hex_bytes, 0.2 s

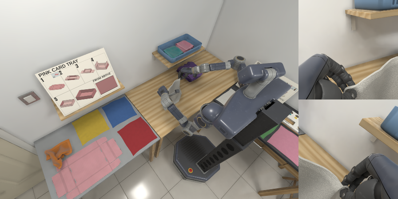R 300 981 939, -28 96 -1, -79 -23 57, 0, tips 17 41 123, 21 55 126, 4 52 124, -12 48 122, -28 50 109. L 168 991 796, 36 79 50, 54 26 -80, 0, tips 17 -41 123, 21 -56 124, 4 -55 124, -13 -53 122, -27 -54 109. Base. Camera 1225, 2 81 58, 100 -2 0

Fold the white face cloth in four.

85274D6FF7E8819800FFF8008008008008008008008008008008008008008008008C68A774C84F814801FFF800800800800800800800800800800800800800800800800800800
